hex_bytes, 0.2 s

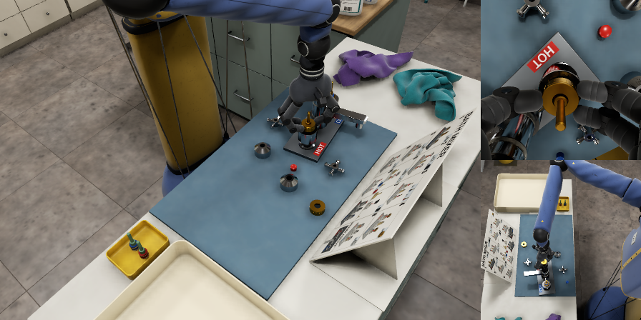R 133 790 831, 0 100 0, -98 0 -21, 33, tips 0 -30 159, 15 26 160, -15 25 160. Camera 885, -5 74 67, 100 7 0

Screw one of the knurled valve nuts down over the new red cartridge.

8017FB80680B8027EAC9E8007E880080082F7FA800825800
